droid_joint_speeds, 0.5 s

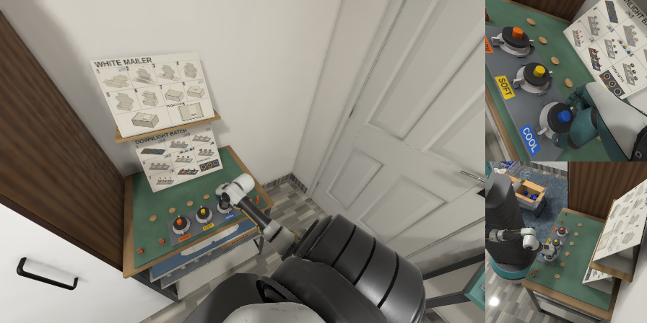R joints 2 20 101 27 -65 -12, 454 -310 56, 0 -1 -100, 97 26 0, 43, tips 15 7 124, 15 86 125, 7 44 74, -10 40 66, -21 39 59. Torso joints 443. Base. Head -43 42. Camera 52 -62 753, 54 -50 -67, -68 -73 0

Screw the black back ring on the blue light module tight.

[0.00, 0.01, 0.00, 0.04, 0.00, -0.04, 0.56, 0.000, 0.000, 0.000, 0.000, 0.000, 0.000, 0.000, 0.000, 0.000, 0.000, 0.000, 0.000, 0.000, 0.000, 0.000, 0.000, 0.000, 0.000, 0.000, 0.00, 0.00]
